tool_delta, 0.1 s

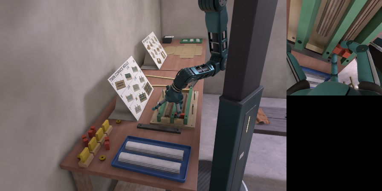R 131 642 961, 5 100 3, 96 -4 -27, 103, tips 0 -122 127, 24 14 152, -25 14 152. Base. Camera 701, -4 47 88, 100 8 0

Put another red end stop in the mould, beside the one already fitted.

R500500500500500500497t500500500i498499500m502499501 B500500500
